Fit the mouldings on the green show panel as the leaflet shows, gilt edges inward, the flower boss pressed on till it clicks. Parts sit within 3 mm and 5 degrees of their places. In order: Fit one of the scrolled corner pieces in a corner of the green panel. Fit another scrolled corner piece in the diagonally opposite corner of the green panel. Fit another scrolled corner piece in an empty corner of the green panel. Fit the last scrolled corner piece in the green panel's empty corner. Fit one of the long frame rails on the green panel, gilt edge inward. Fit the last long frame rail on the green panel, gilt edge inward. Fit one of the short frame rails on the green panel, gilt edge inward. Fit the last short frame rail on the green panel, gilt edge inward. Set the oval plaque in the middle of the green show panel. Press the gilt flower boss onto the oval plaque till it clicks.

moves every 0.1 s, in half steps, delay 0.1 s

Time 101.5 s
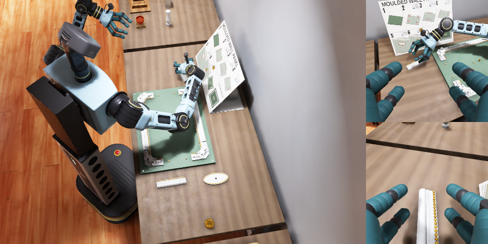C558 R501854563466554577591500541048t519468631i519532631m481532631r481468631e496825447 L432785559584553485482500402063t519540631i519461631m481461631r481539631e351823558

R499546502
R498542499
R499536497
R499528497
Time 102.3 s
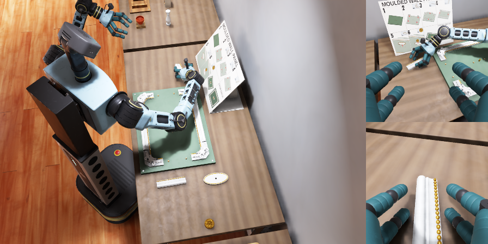C558 R501864563466554577591500541048t519468631i519532631m481532631r481468631e493827449 L432785560584553485482500402063t519540631i519461631m481461631r481539631e351823558

R499500497
hold
hold
Rm500487500r500513500
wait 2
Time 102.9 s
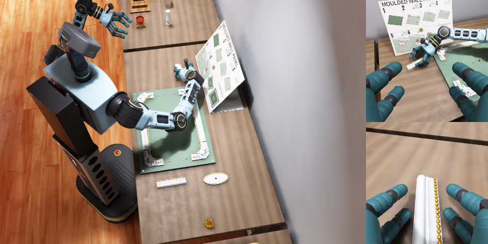C558 R501864563466554577591501541048t519468631i519532631m481525632r481475631e493827449 L432785559584553485482500402063t519540631i519461631m481461631r481539631e351823558

Rm500493499r500507499
Rm500489498r500510498
Rm500485497r500514497
Rm500482495r500517496
Rm500481494r500519495
Rm500481494r500519494
Rr500519494
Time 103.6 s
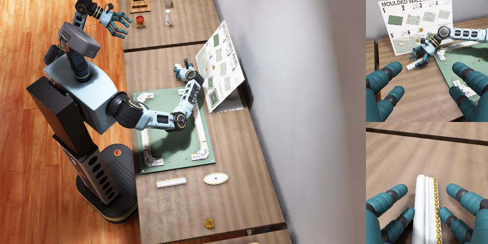C558 R501864563466554577591501541048t519468631i519532631m481523632r481476632e493827449 L432785559584553485482500402063t519540631i519461631m481461631r481539631e351823558

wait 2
R498488499
R498476499
R498458499
R499442497
R496432498501502498500
